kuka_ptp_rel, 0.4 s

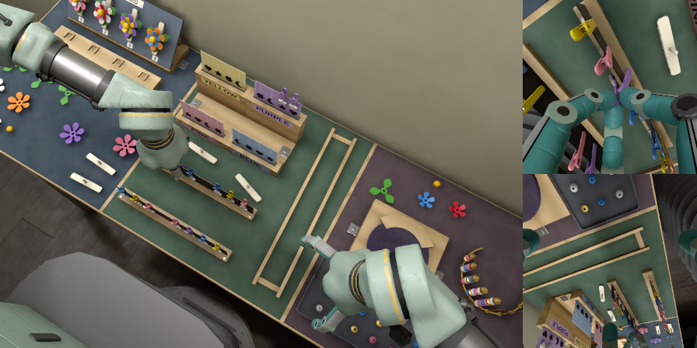R joints 79 59 -75 136 -125 106 94, 366 -218 199, 6 17 -98, -62 78 9, 135, tips 0 -76 146, 65 37 147, -65 38 146. L joints 93 36 -115 117 -122 81 60, 419 162 89, 0 0 -100, 100 1 0, 3, tips 0 19 144, 4 2 145, -5 1 145. Torso joints 409. Base. Camera 224 -139 897, 32 16 -93, 51 -86 3

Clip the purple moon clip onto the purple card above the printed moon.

R: PTP_REL {A1 -0.02, A2 0.02, A3 -0.01, A4 -0.05, A5 0.01, A6 -0.03, A7 -0.05}
R: GRIP(135.4)
L: PTP_REL {A1 7.04, A2 -1.64, A3 3.76, A4 -2.59, A5 8.04, A6 5.35, A7 -5.78}
L: GRIP(27.1)
